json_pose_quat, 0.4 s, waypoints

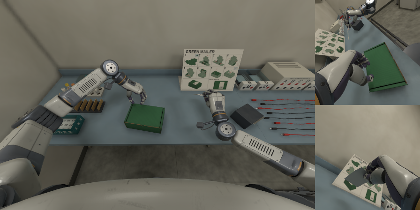R 549 -269 183, 87 3 -50, 50 2 87, 0, tips 16 43 124, 22 54 125, 4 54 126, -12 48 121, -27 50 109. L 526 115 152, -12 0 -99, 1 100 0, 33, tips 15 -23 124, 21 -71 125, 4 -70 125, -13 -71 122, -27 -74 109. Base. Head 0 52. Camera 125 0 636, 62 0 -79, 0 -100 0
{"right": {"position": [0.549, -0.269, 0.183], "rotation": [0.347, 0.601, 0.623, 0.361], "gripper": 0.000, "thumb": [0.016, 0.043, 0.124], "index": [0.022, 0.054, 0.125], "middle": [0.004, 0.054, 0.126], "ring": [-0.012, 0.048, 0.121], "little": [-0.027, 0.050, 0.109]}, "left": {"position": [0.526, 0.115, 0.152], "rotation": [0.061, -0.007, -0.998, -0.001], "gripper": 0.033, "thumb": [0.015, -0.023, 0.124], "index": [0.021, -0.071, 0.125], "middle": [0.004, -0.070, 0.125], "ring": [-0.013, -0.071, 0.122], "little": [-0.027, -0.074, 0.109]}, "base": [0.000, 0.000, 0.000], "head": [-0.001, 0.906]}

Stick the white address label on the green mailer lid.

{"right": {"position": [0.542, -0.149, 0.187], "rotation": [0.372, 0.636, 0.584, 0.341], "thumb": [0.017, 0.058, 0.117], "index": [0.020, 0.043, 0.120], "middle": [0.005, 0.048, 0.123], "little": [-0.027, 0.051, 0.109]}, "left": {"rotation": [0.061, -0.007, -0.998, 0.000], "thumb": [0.014, -0.023, 0.124]}, "head": [-0.003, 0.907]}
